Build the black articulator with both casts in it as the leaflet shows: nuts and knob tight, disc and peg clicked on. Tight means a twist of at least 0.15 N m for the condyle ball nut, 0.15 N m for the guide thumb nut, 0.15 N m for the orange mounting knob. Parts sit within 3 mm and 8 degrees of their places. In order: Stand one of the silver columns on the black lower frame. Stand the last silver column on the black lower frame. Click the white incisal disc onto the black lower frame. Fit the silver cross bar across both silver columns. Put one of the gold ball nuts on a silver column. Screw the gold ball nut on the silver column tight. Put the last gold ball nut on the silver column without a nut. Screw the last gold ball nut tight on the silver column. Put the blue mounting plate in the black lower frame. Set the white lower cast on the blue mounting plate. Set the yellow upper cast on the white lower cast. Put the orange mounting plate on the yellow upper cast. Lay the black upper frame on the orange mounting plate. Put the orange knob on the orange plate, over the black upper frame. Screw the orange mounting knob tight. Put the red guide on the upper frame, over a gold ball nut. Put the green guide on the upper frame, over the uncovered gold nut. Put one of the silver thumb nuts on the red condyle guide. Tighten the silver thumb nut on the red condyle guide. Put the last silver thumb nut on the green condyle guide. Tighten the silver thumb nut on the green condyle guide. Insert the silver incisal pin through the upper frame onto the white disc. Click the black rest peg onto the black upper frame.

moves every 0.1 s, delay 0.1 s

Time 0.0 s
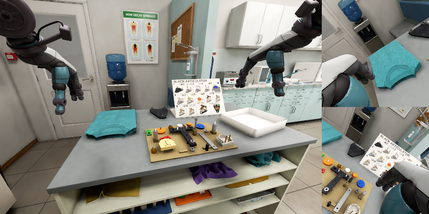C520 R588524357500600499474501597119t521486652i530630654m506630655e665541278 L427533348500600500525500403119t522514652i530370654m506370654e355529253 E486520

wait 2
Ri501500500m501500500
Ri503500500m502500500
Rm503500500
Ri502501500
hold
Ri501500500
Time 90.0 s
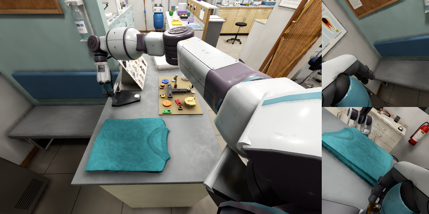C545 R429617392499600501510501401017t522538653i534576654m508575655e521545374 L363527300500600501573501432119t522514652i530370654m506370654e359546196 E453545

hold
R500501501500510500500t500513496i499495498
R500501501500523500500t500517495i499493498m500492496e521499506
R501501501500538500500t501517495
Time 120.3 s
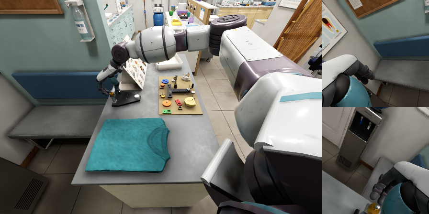C545 R430616392501600501400501491034t521531653i533585654m509585655e565537377 L363527300500600501573501432119t522514652i530370654m506370654e359546197 E453545

R499500501498464500500
R499501501499460499500
R499501500499455499500
R499500500499449499500e446512500
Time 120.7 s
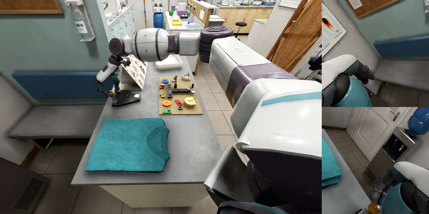C545 R430616392500600501418501443034t521531653i533585654m509585655e557545377 L363527300500600501573501432119t522514652i530370654m506370654e359546196 E453545

R498501500499445499500
R497500500499442498500e431503492
R498499499499448498500
R498499499499459498500
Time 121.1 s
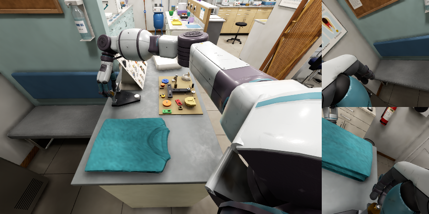C546 R429616392499600500480500402034t521531653i533585654m509585655e535549376 L363527300500600501573501432119t522514652i530370654m506370654e359546196 E453545

R500500499500475497500e468497493
hold
R500499500501497498500
hold
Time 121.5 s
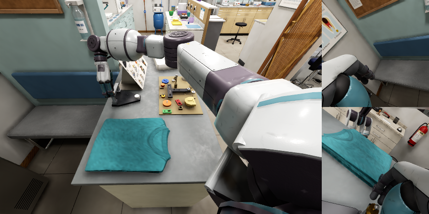C545 R429616392500600500510500401034t521531653i533585654m509585655e521549374 L363527300500600501573501432119t522514652i530370654m506370654e359546197 E453545

R500500500
hold
R500502501
R500503502500500501500t500503500m500497500
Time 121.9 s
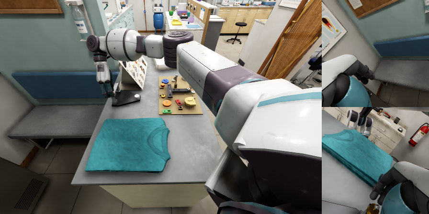C545 R429616392501600500511500401034t521531653i533585654m509585655e521548374 L363527300500600501573501432119t522514652i530370654m506370654e359546197 E453545

R500503502t500506500i500497501m500494500
hold
Rt500505500i500496500m500494500
Rt500504500i500494500m500494500
